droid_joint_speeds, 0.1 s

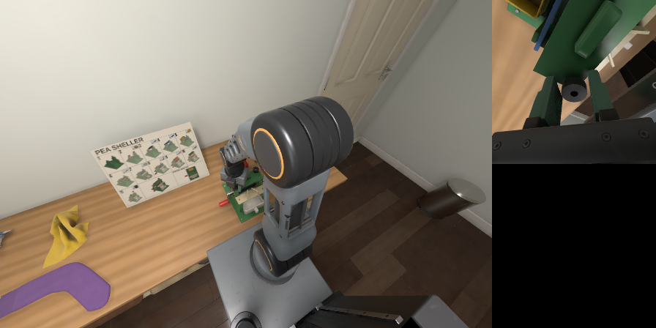R joints 0 4 140 0 37 -135, 346 2 173, 0 0 -100, -71 -70 0, 35. Torso joints 584. Base. Camera 7 131 756, 56 -29 -78, -46 -89 0

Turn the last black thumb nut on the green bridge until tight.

[0.00, 0.01, -0.01, -0.01, 0.01, -1.75, 0.63, 0.000, 0.000, 0.000, 0.00]
